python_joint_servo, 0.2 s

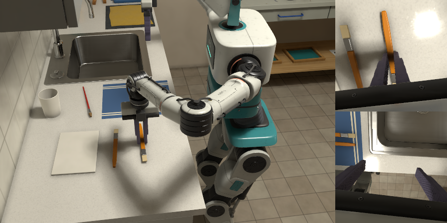R joints 121 66 -95 108 -70 108 -135, 388 -332 193, 0 0 -100, 0 -100 0, 128. L joints 101 53 -103 114 94 -83 -23, 414 228 18, 0 0 -100, -99 -11 0, 14. Torso joints 365. Base. Camera 354 1242 923, -3 -79 -61, -100 4 0
right.servo_j([2.110, 1.159, -1.652, 1.889, -1.226, 1.891, -2.364])
right.gripper.move(0.128)
left.servo_j([1.755, 0.923, -1.803, 1.996, 1.636, -1.453, -0.409])
left.gripper.move(0.014)
torso.move(0.365)
base.move(0.000, 0.000, 0.000)

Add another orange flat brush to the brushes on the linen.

right.servo_j([2.111, 1.158, -1.652, 1.887, -1.225, 1.893, -2.365])
left.servo_j([1.827, 0.896, -1.783, 1.984, 1.709, -1.501, -0.399])
left.gripper.move(0.000)
torso.move(0.364)
